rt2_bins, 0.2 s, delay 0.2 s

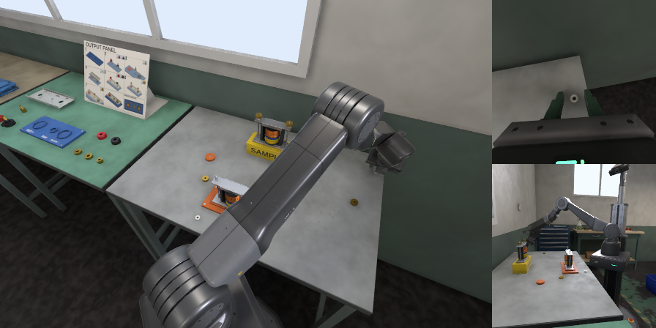R 222 -777 831, 28 -46 -84, -85 -53 1, 39. Base. Head -27 47. Camera -99 -40 1508, 61 -31 -73, -45 -89 0

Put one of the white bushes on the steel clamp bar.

0 128 128 127 128 127 128 164 128 128 128 128 128
